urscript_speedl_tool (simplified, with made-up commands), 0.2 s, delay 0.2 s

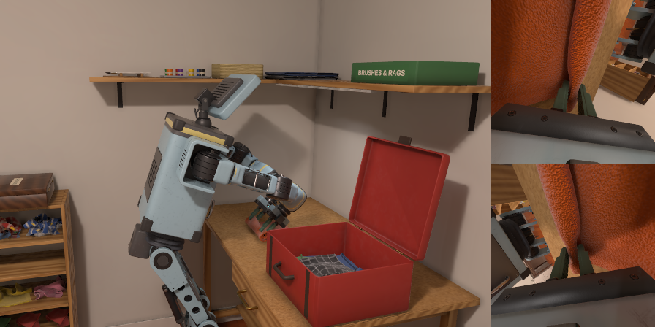R 98 731 1906, -69 70 -20, 67 71 18, 18. L 47 734 2078, -68 70 -20, -67 -71 -19, 18. Base. Camera 767, 0 21 98, 100 -2 0

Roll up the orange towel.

right: speedl(in_tool([0.000, 0.001, -0.001, 0.00, 0.00, 0.00]), a=5)
right: rq_move(216)
left: speedl(in_tool([0.000, 0.000, 0.000, -0.04, 0.00, 0.00]), a=5)
left: rq_move(215)
set_base([0.000, 0.000, 0.00])
